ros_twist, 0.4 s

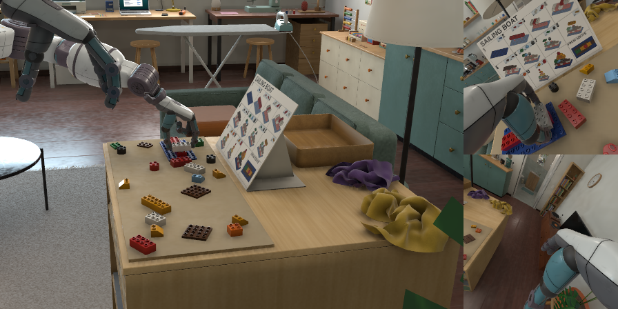R 631 -367 486, -1 0 -100, 100 0 -1, 119, tips 21 -14 152, 30 130 154, 6 130 155. L 717 619 59, 2 0 -100, -96 -29 -2, 38, tips 21 -17 153, 21 -96 155, 9 -56 79. Base. Camera 909 -1314 736, -1 94 -35, 100 2 2

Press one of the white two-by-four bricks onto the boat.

right_twist: {linear: {x: 0.000, y: 0.000, z: 0.000}, angular: {x: 0.00, y: 0.00, z: 0.00}}
right_gripper: {position: 0.119}
right_thumb: {thumb_x: 0.000, thumb_y: 0.000, thumb_z: 0.000}
right_index: {index_x: 0.000, index_y: 0.000, index_z: 0.000}
right_middle: {middle_x: 0.000, middle_y: 0.000, middle_z: 0.000}
left_twist: {linear: {x: -0.004, y: 0.003, z: -0.026}, angular: {x: 0.00, y: 0.00, z: 0.00}}
left_gripper: {position: 0.023}
left_thumb: {thumb_x: 0.000, thumb_y: 0.000, thumb_z: 0.000}
left_index: {index_x: 0.000, index_y: 0.003, index_z: 0.000}
left_middle: {middle_x: 0.000, middle_y: 0.000, middle_z: 0.000}
cmd_vel: {linear: {x: 0.000, y: 0.000}, angular: {z: 0.000}}
